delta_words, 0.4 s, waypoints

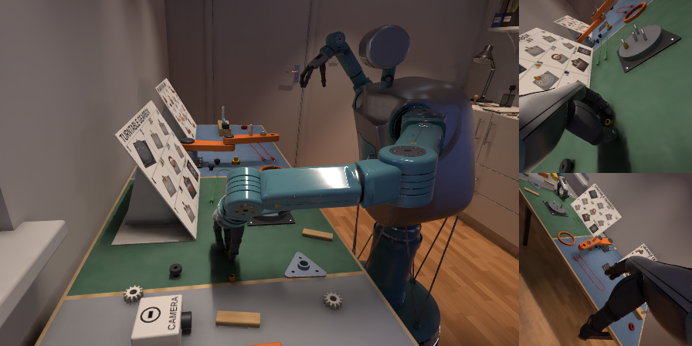R 259 147 1442, 0 100 0, -88 0 -47, 96, tips 15 -12 123, 24 105 124, 6 106 125. L -51 424 563, 0 100 0, 48 0 -88, 24, tips 15 -27 124, 24 -66 126, 6 -66 125. Base. Camera 440, 2 38 92, 100 -5 0

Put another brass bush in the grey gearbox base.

Rt500500500i500500500m499500500 L right 0 close 12t500493500i500508500m500506500 B500500500
